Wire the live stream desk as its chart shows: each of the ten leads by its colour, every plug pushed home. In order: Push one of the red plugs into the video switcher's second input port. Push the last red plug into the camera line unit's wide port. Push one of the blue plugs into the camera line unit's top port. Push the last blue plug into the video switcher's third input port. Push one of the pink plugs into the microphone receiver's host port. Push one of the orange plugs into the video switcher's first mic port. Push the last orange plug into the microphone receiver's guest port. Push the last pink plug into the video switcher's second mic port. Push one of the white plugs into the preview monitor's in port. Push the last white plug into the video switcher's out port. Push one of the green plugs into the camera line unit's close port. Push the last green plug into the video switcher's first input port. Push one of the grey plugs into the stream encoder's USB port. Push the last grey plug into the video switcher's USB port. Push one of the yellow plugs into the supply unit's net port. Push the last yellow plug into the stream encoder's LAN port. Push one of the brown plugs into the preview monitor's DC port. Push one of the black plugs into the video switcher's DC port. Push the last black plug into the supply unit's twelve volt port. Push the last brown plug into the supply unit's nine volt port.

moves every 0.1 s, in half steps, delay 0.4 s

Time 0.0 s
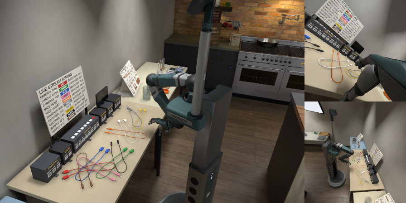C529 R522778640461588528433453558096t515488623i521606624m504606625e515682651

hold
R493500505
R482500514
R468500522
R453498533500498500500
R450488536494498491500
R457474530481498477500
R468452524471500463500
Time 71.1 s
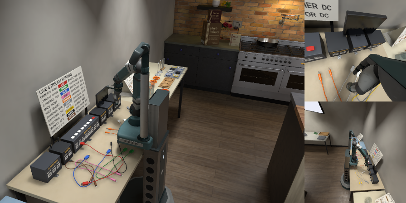C529 R443758688509586449476552582017t515524624i515569625m507544574e494650632

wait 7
B492500500
B478500500
B469500503
B470500506
B482500505
hold
hold
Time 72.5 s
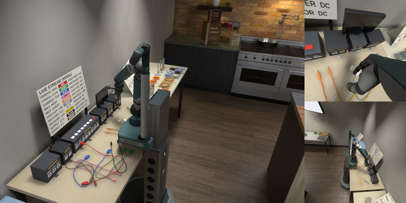C529 R446758687509585449477552582017t515524624i515569625m507544574e497650631

hold
hold
hold
hold
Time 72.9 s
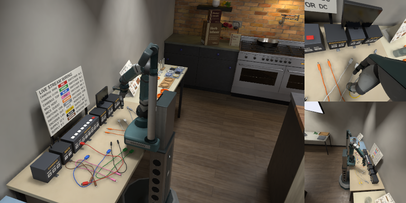C529 R455758683509586449476552582017t515524624i515569625m507544574e505651628

hold
hold
B498500500
B488500500
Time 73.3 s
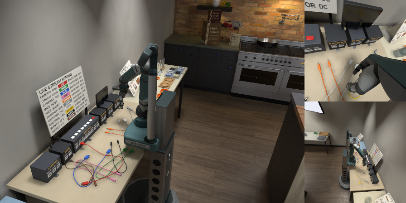C529 R454758683509586449476552582017t515524624i515569625m507544574e505650628

B472500500
B460500502
B457500502
B463500502
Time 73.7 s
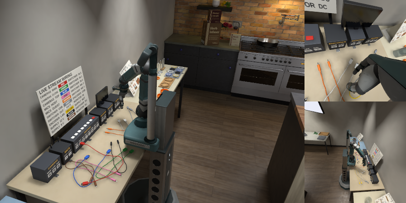C529 R454758684509586449477552582017t515524624i515569625m507544574e505650628

B476500502
B491500498
B500500484
B502500464
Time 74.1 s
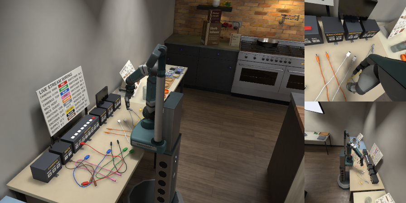C529 R469758679509586449477552583017t515524624i515569625m507543574e519650623

R500500502 B500500447
B500500439
R502500500 B500500439
B500500445
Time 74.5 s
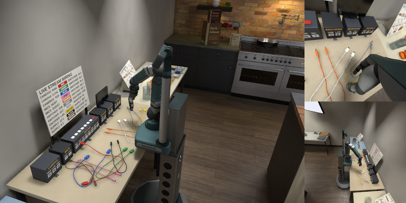C529 R475758677508586449478552583017t515524624i515569625m507544574e525651621

B500500458
B501500477
B504500498
R498500500 B514500518
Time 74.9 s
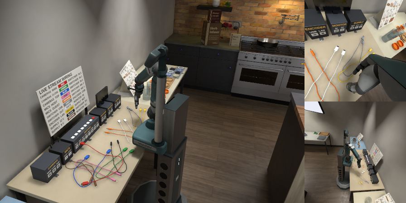C529 R485758687500586448492552585017t515524624i515569625m507544574e525650622

R498500500 B528501537
B540501550
R494502501 B547502557
B547502559
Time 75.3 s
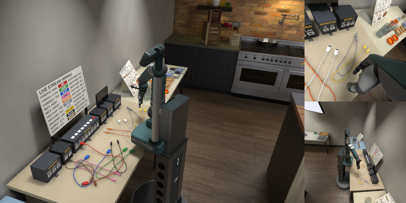C529 R490758690496586448499552586017t515524624i515569625m507544574e524650623

B542502554
B532501541
B518500523
R504498499
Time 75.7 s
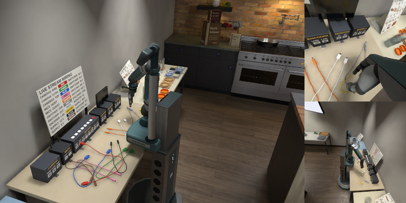C529 R467758692503586448487552585017t515524624i515569625m507544574e511651630

hold
hold
hold
hold
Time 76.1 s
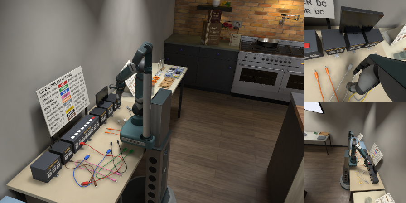C529 R447758690510585449476552582017t515524624i515569625m507544574e498650635

hold
R479506484502482500500t500497500i500503500
R451512464502460502500
R422518441504438501500
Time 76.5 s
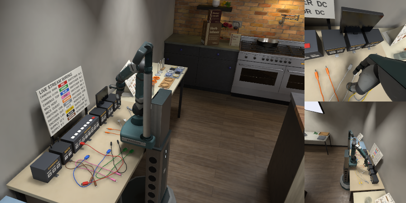C529 R447758690509586449476552582017t515524624i515569625m507544574e498651634

R402522421507422503500
R398526401507416503500
R406526387507414505500
R416526375507416507500
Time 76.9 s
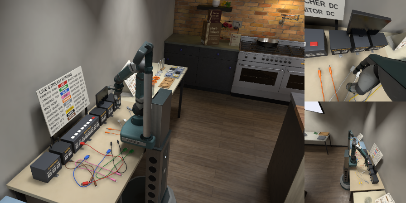C529 R443759687516586452465551579020t515523624i515571625m507544574e498650636

R425524370508418509500
R437524361508418509500
R450524355508418511500
R464522350507420513500
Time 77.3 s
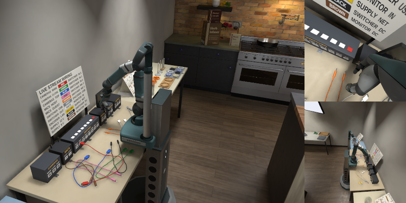C529 R424764669539588474425547546021t515521624i515572625m507544574e490650642

R474522350507422513500
R486522348505424515500
R498522348505426515500
R508520348503428518500
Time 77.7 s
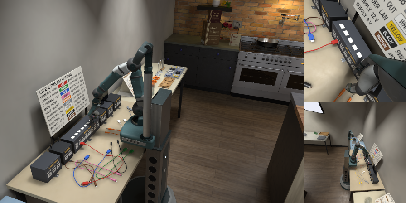C529 R411770644541591505409541496021t515521624i515572625m507544574e481651642

R516520348502428520500
R527520352500430522500
R538518355499430525500
R545518357497432527500
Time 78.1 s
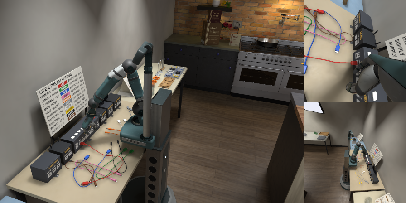C529 R406775615522593529422535448022t515521624i515572625m507544574e474652635

R549520361493436530500
R554520366488438535500
R561518369485440537500
R566516372479442541500
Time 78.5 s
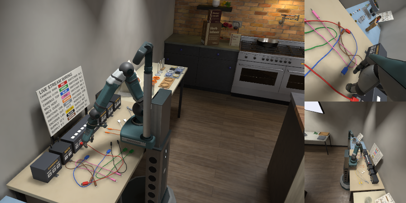C529 R409779586490593534455527415022t515521624i515572625m507544574e471654626

R564518374477446543500
R562524383477452541500
R556526396476460537500
R540526430482474526500
